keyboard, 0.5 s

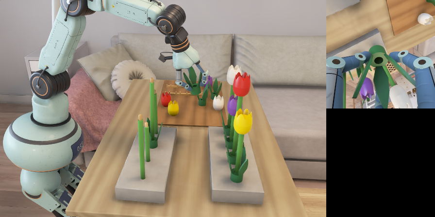R 108 412 1027, 34 92 20, 77 -40 50, 36, tips 0 -27 146, 22 12 145, -22 12 145. Base. Camera 665, -1 45 89, 100 1 0

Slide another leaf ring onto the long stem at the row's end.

> a58 r36 s90 k3 q7 j4 x15
